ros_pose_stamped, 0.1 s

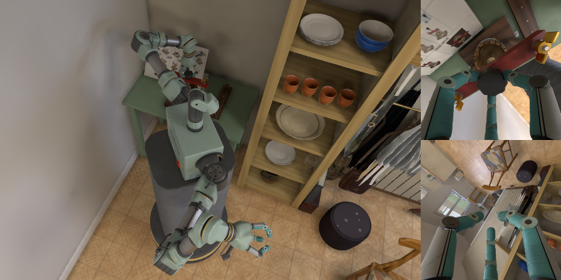R 85 -539 622, 78 -27 -56, 26 96 -11, 30, tips 0 -23 147, 20 11 147, -20 11 147. L 185 597 274, 0 0 -100, 69 -72 0, 46, tips 0 32 146, 24 -17 146, -28 -14 146. Base. Camera -256 -749 1713, 23 50 -84, 94 -34 6
right_pose: {position: {x: 0.0851, y: -0.5389, z: 0.6220}, orientation: {x: 0.088, y: 0.878, z: -0.109, w: 0.458}}
right_gripper: {position: 0.0301}
right_thumb: {thumb_x: 0.0000, thumb_y: -0.0234, thumb_z: 0.1468}
right_index: {index_x: 0.0199, index_y: 0.0113, index_z: 0.1467}
right_middle: {middle_x: -0.0199, middle_y: 0.0114, middle_z: 0.1467}
left_pose: {position: {x: 0.1853, y: 0.5970, z: 0.2739}, orientation: {x: -0.927, y: -0.374, z: 0.000, w: 0.000}}
left_gripper: {position: 0.0464}
left_thumb: {thumb_x: 0.0000, thumb_y: 0.0319, thumb_z: 0.1458}
left_index: {index_x: 0.0244, index_y: -0.0171, index_z: 0.1456}
left_middle: {middle_x: -0.0284, middle_y: -0.0142, middle_z: 0.1460}
base: {forward: 0.0000, left: 0.0000, turn_left: 0.000}

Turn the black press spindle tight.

right_pose: {position: {x: 0.0849, y: -0.5393, z: 0.6219}, orientation: {x: 0.089, y: 0.877, z: -0.109, w: 0.459}}
right_gripper: {position: 0.0302}
right_thumb: {thumb_x: 0.0000, thumb_y: -0.0232, thumb_z: 0.1468}
right_index: {index_x: 0.0198, index_y: 0.0119, index_z: 0.1470}
right_middle: {middle_x: -0.0198, middle_y: 0.0119, middle_z: 0.1470}
left_pose: {position: {x: 0.1850, y: 0.5961, z: 0.2747}, orientation: {x: -0.929, y: -0.371, z: 0.000, w: 0.000}}
left_gripper: {position: 0.0518}
left_thumb: {thumb_x: 0.0000, thumb_y: 0.0355, thumb_z: 0.1461}
left_index: {index_x: 0.0276, index_y: -0.0190, index_z: 0.1461}
left_middle: {middle_x: -0.0318, middle_y: -0.0156, middle_z: 0.1464}
base: {forward: 0.0001, left: 0.0002, turn_left: 0.000}
